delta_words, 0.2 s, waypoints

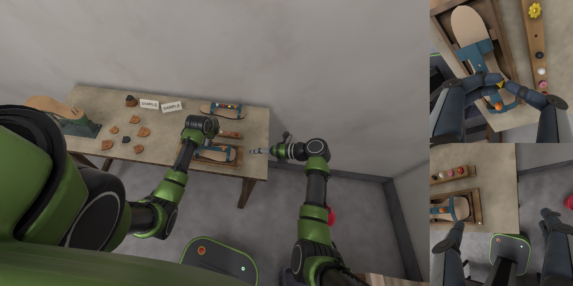R 234 809 419, -21 92 32, 95 26 -15, 126, tips 0 -75 146, 12 74 147, -12 74 147. L -20 845 520, 2 100 4, 55 -5 83, 6, tips 0 14 129, 12 -7 130, -12 -12 130. Camera 922, 0 86 51, 100 0 0

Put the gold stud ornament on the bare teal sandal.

R right 0 L right 30 down 2 near 32 tipnear 1 ccw 2 close 6t500498499i500502499m500502499
